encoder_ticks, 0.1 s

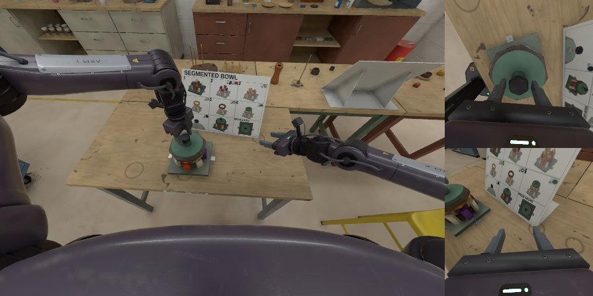R joints 61 81 -90 122 -11 -10 -106, 510 -194 140, 64 51 -57, 62 -78 0, 60. L joints 109 33 -116 98 -73 14 37, 498 152 164, 0 0 -100, 89 -45 0, 54. Torso joints 743. Base. Head 0 56. Camera 127 -1 641, 56 0 -83, 0 -100 0
2743,2967,1028,3431,1918,1939,841,60,3293,2419,733,3160,1218,2207,2469,54,743,0,0,2048,2048,2685

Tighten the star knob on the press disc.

2741,2965,1027,3429,1920,1938,839,60,3289,2419,735,3158,1216,2205,2775,54,744,0,0,2048,2047,2685
